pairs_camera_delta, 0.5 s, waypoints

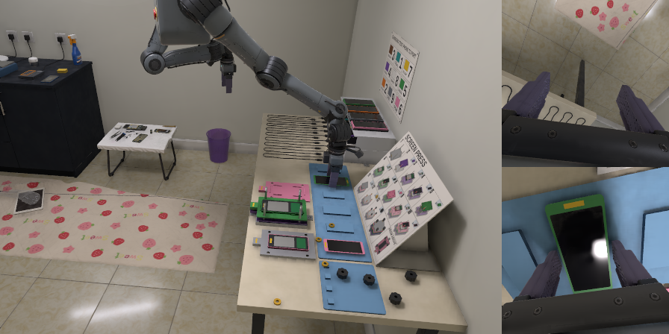R 325 48 1507, -3 86 51, -8 51 -86, 72. L -123 -405 1895, -3 86 52, -27 -50 82, 94. Base. Camera 828, 3 -86 -52

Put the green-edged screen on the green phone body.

R: position x=+0 y=-9 z=-5 rotation rx=+0.1 ry=+0.1 rz=-0.2 grip=-13 | L: position x=+0 y=+1 z=+0 | base forward=+0 left=+0 turn_left=+0.0
